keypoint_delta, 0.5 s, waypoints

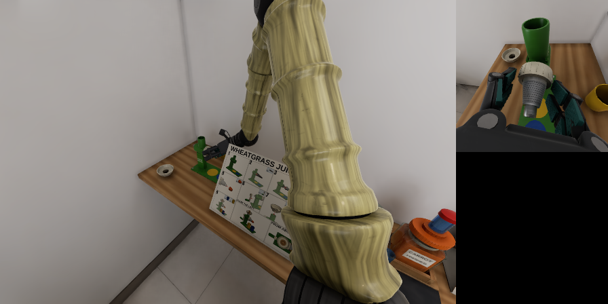R -85 504 718, -75 60 27, 55 35 75, 68. Base. Head -39 34. Camera 636, 0 56 83, 100 0 0

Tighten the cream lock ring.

R512513517491460488455487439 B500500500 E500500
